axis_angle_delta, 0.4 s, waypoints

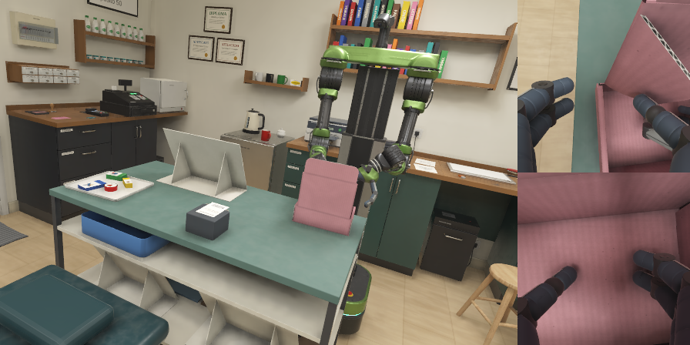R 621 -46 882, 40 -4 -92, 5 -100 7, 56, tips 0 -36 145, 12 37 146, -12 37 147. L 639 98 1008, 59 -9 -80, -7 -100 6, 60, tips 0 39 145, 12 -38 146, -12 -38 147. Base. Camera 1919 192 1439, -88 -37 -29, -41 90 12

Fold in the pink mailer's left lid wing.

right position: -0.2 -0.1 -1.4; rotation: -0.77 0.64 0.04 1.3; gripper: 6.9; thumb: 0.0 -1.3 0.1; index: 0.0 0.0 0.0; middle: 0.0 -0.1 0.0
left position: 2.1 -1.8 0.1; rotation: 0.24 -0.56 0.80 10.3; gripper: 6.2; thumb: 0.0 0.2 0.0; index: 0.0 0.0 0.0; middle: 0.0 -0.1 0.0
base: 0.0 0.0 0.0
